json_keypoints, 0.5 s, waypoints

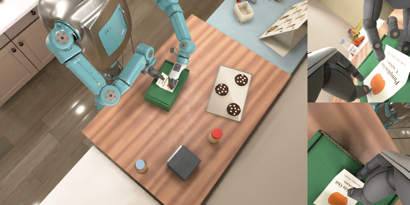R 398 -36 997, 79 1 -62, -61 12 -78, 6, tips 16 33 124, 17 64 125, 6 45 69. L 478 -47 995, 16 -35 -93, 7 94 -34, 3, tips 16 -35 124, 15 -62 125, 6 -44 74. Base. Camera 674 -604 2250, -18 31 -93, 89 46 -2
{"right": {"points": [303.6, -37.5, 1071.2, 406.0, -38.0, 1007.3, 390.1, -34.9, 987.1], "thumb": [15.8, 33.3, 124.4], "index": [16.8, 63.7, 125.4], "middle": [6.4, 44.6, 68.6]}, "left": {"points": [459.4, -5.4, 1106.1, 479.1, -36.0, 991.2, 477.4, -57.8, 999.0], "thumb": [15.6, -34.8, 123.9], "index": [15.3, -62.2, 125.3], "middle": [6.3, -43.7, 74.2]}, "base": [0.0, 0.0, 0.000]}

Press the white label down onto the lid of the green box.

{"right": {"points": [299.6, -35.6, 1072.6, 401.8, -35.8, 1008.4, 385.4, -32.6, 987.7], "thumb": [15.5, 32.5, 124.4], "index": [13.2, 64.2, 124.7], "middle": [6.4, 43.5, 73.1]}, "left": {"points": [458.8, -5.3, 1100.9, 478.6, -32.0, 984.5, 476.3, -61.5, 995.2], "thumb": [15.8, -26.6, 125.8], "index": [14.9, -62.7, 125.3], "middle": [6.2, -43.6, 74.2]}, "base": [0.0, 0.2, 0.000]}
